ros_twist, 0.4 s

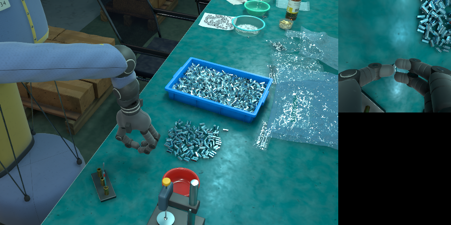R 758 -210 53, 10 9 -99, 99 8 10, 0, tips 0 -13 159, 15 10 160, -15 10 160. Camera 1170 -1036 978, -27 72 -64, 93 37 2

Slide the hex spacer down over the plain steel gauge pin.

twist: {linear: {x: -0.020, y: -0.041, z: 0.057}, angular: {x: 0.41, y: -0.40, z: -0.45}}
gripper: {position: 0.000}
thumb: {thumb_x: 0.000, thumb_y: 0.000, thumb_z: 0.000}
index: {index_x: 0.000, index_y: 0.002, index_z: 0.003}
middle: {middle_x: 0.000, middle_y: 0.000, middle_z: 0.000}
